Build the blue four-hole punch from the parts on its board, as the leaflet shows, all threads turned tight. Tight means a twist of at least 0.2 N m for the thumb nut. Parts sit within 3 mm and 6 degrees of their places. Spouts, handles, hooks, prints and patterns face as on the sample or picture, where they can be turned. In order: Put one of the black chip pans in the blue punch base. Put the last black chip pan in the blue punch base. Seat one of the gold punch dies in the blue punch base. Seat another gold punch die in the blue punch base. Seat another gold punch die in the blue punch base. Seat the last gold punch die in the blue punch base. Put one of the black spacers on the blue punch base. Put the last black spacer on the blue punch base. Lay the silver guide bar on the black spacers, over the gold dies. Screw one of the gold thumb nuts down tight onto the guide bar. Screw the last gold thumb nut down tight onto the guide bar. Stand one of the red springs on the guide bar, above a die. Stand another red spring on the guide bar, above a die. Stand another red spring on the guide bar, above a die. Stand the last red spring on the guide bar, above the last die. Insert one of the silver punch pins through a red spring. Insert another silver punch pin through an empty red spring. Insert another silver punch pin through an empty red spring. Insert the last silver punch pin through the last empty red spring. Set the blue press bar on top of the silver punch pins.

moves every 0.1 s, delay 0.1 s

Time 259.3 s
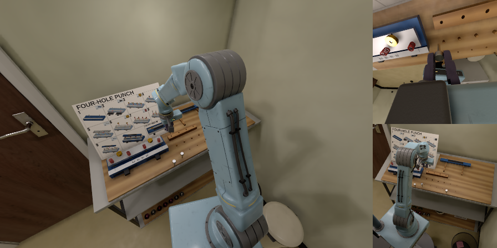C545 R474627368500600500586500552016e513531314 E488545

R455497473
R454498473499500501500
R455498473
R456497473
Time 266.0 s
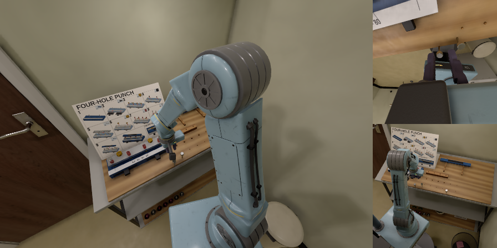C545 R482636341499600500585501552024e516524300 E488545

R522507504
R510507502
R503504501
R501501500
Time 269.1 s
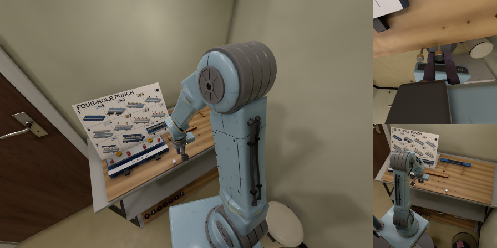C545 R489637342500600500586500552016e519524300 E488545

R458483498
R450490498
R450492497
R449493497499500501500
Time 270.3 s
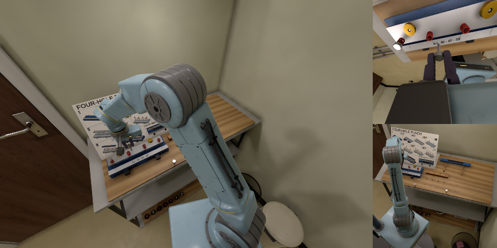C545 R431625340499600499585502552016e494534305 E488545

R489502500
hold
hold
hold
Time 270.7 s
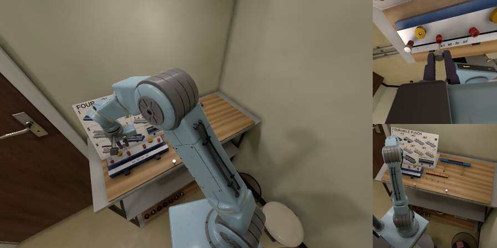C545 R427625340498600499585502552016e490537305 E488545

R500500500
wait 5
R500504500499500500500
R500509500499500501500
R500513500
R500514499
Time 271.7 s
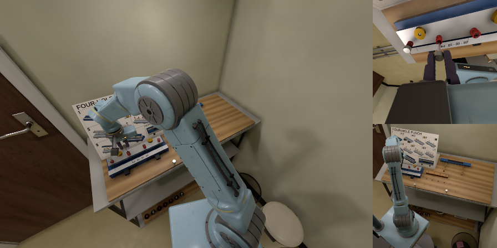C545 R427628340497600498585503552016e489538307 E488545

R500513499
R501510500
R500507500
R500505501
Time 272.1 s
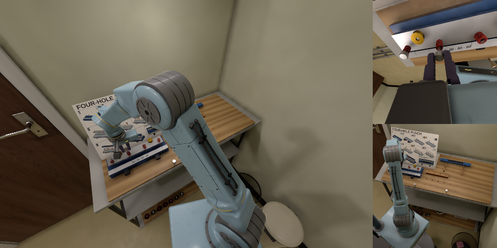C545 R427633340497600498585504552016e488539308 E488545

R500503500
hold
hold
R500504500
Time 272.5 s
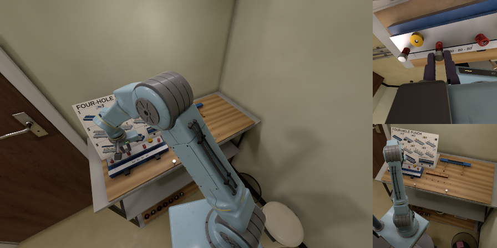C545 R427634340497600498585503552016e488539308 E488545

R500507500
R500507500
R500505500
hold
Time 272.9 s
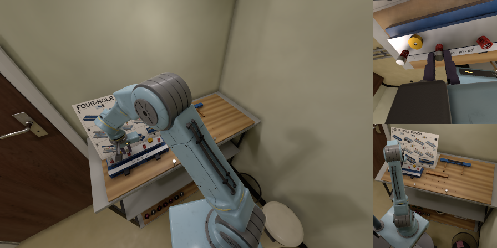C545 R427636340497600498585503552016e487540308 E488545

hold
R500502500500500500510
R500502500500500500508
hold
hold
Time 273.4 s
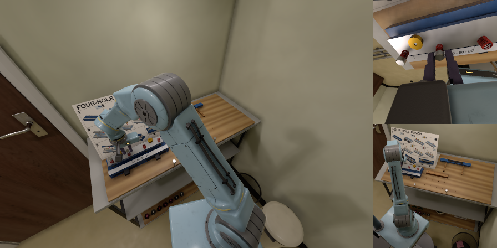C545 R427637340497600498585503552024e487540309 E488545

hold
R500499500
hold
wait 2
R499499499
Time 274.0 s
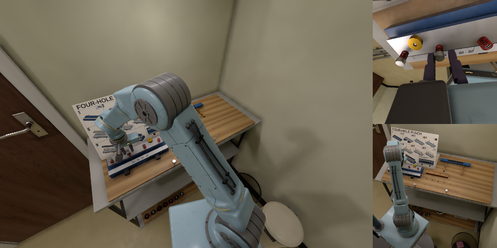C545 R427637340497600498585503552024e487540309 E488545

R498498499
R499492499
R501484500
R509473499
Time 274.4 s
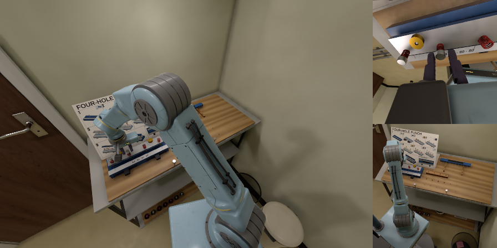C545 R427635339497600498586503552024e487540308 E488545

R519469498500501500500
R534481496500502499500
R545500494500503499500
R550511494500504499500
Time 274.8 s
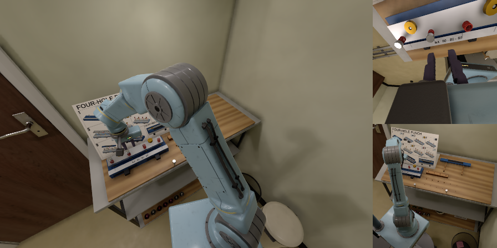C545 R435625338497600498586503551024e496533304 E488545

R551514493500503499500
R550515493501503499500
R550515494501503499500
R549514494500503499500
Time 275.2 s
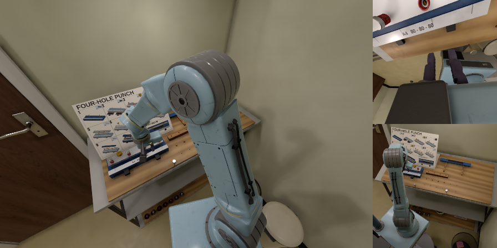C545 R460632335498600500589502545024e509526299 E488545

R547513494500503499500
R541511494500503499500
R532509496500503499500
R520509498
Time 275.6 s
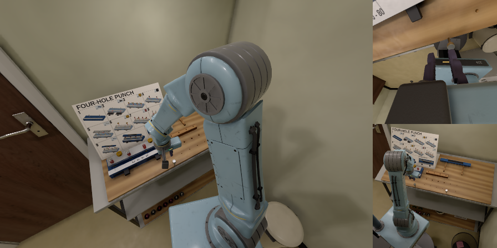C545 R477637332499600500591501542024e515524297 E488545

R510508499
R503505500
hold
hold
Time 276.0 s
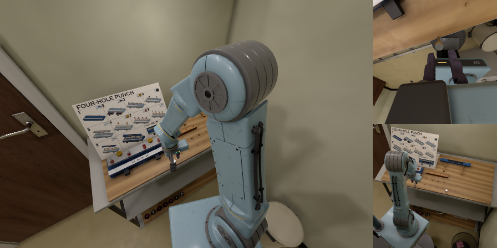C545 R483640332500600500591500540024e516523297 E488545

hold
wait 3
R499507499
R499513499
R500516500
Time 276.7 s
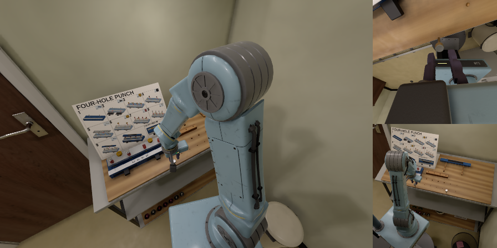C545 R483642332500600500591500540024e515524298 E488545

R501515500
R500511501
R500505500
R500501500
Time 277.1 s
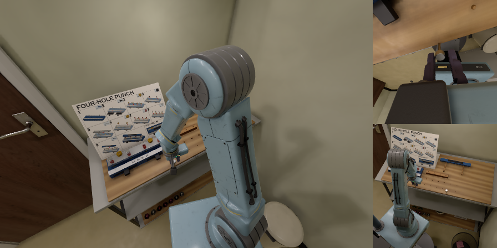C545 R483647332500600500591500540024e511526303 E488545

R500500500
R500500500500500500476
R500500500
hold
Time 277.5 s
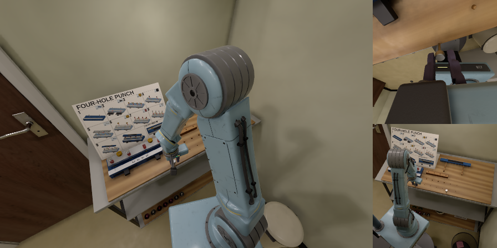C545 R483647332500600500591500540018e511527303 E488545

hold
hold
hold
hold
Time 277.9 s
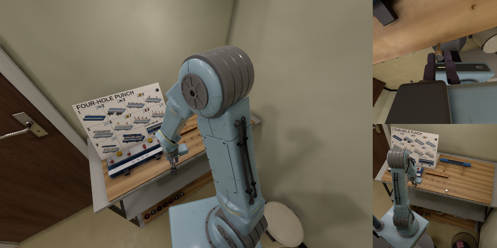C545 R483647332500600500591500540016e511527303 E488545

hold
R500493500
R499485500
R495473502
R488465506500499500500
